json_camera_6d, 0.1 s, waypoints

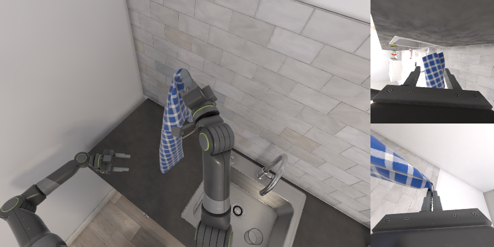R 2 -137 543, -35 -83 44, -44 -27 -86, 4. L -300 203 984, 95 12 28, -5 -84 55, 60. Camera 1267, 6 -56 -83
{"right": {"position": [0.002, -0.137, 0.543], "rotation": [-0.828, 0.490, 0.273, -0.440, -0.266, -0.858], "gripper": 0.004}, "left": {"position": [-0.300, 0.203, 0.984], "rotation": [-0.300, 0.534, 0.790, -0.053, -0.836, 0.546], "gripper": 0.060}}

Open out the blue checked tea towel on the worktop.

{"right": {"position": [0.002, -0.142, 0.521], "rotation": [-0.888, 0.437, 0.141, -0.300, -0.319, -0.899], "gripper": 0.006}, "left": {"position": [-0.292, 0.210, 0.984], "rotation": [-0.262, 0.548, 0.794, -0.088, -0.833, 0.546], "gripper": 0.063}}
